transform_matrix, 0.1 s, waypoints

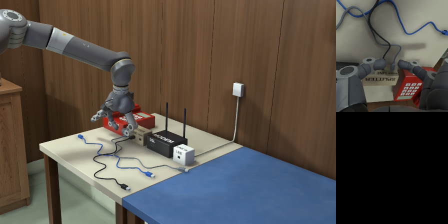R 727 65 840, 10 15 -98, -3 99 14, 25, tips 0 -25 158, 30 125 157, 0 23 160, -30 125 157. Base. Camera -274 -1014 1409, 73 61 -31, 65 -76 3
matrix: -0.995 -0.030 0.099 0.727 -0.016 0.989 0.146 0.065 -0.102 0.144 -0.984 0.840; gripper: 0.025; thumb: 0.000 -0.025 0.158; index: 0.030 0.125 0.157; middle: 0.000 0.023 0.160; ring: -0.030 0.125 0.157
base: 0.000 0.000 0.000

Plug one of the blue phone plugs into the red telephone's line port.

matrix: -0.987 -0.087 0.138 0.721 -0.069 0.990 0.126 0.074 -0.148 0.115 -0.982 0.847; middle: 0.000 0.024 0.160
base: 0.001 0.000 0.000
